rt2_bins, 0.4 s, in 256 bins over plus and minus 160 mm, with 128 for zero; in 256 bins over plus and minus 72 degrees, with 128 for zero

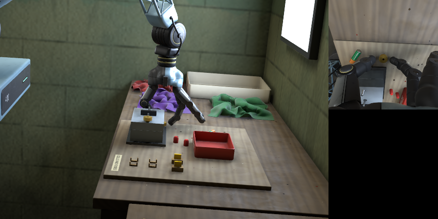R 562 461 840, 1 1 -100, 100 -6 1, 38, tips 0 -33 175, 30 123 159, 0 28 178, -30 125 156. Camera 444 -1261 1326, 7 96 -26, 100 -5 7

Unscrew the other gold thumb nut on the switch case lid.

0 126 122 161 128 128 88 196 128 128 128 128 128 127 128 128 128 128 128 128
